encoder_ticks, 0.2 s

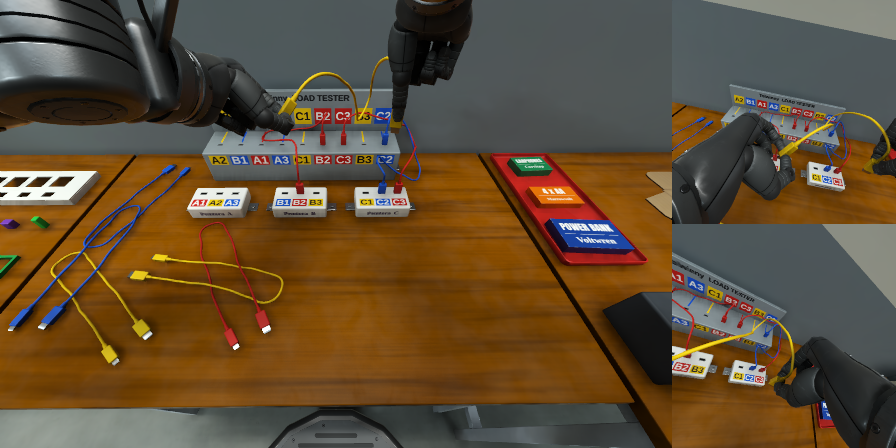R joints 152 23 -108 94 97 -87 85, 539 -86 269, 0 0 -100, 94 -34 0, 0, tips 14 37 124, 16 55 126, 6 45 63, -10 42 56, -22 42 51. L joints 134 46 -91 123 69 -70 127, 522 65 255, 30 -64 -71, -90 -43 0, 0, tips 19 -36 106, 19 -55 107, 7 -45 63, -10 -43 56, -22 -41 51. Torso joints 136. Base. Head 0 36. Camera 200 0 424, 65 0 -76, 0 -100 0
3775,2307,820,3117,3149,1054,3013,0,14,37,124,16,55,126,6,45,63,-10,42,56,-22,42,51,3576,2570,1017,3451,2836,1248,3490,0,19,-36,106,19,-55,107,7,-45,63,-10,-43,56,-22,-41,51,136,0,0,2048,2048,2457

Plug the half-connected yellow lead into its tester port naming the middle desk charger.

3774,2307,820,3116,3148,1055,3012,0,16,50,120,18,40,120,6,45,63,-11,42,56,-21,41,52,3576,2570,1016,3450,2836,1249,3490,0,20,-45,102,20,-45,101,7,-44,63,-10,-44,55,-22,-41,51,136,0,0,2048,2046,2456
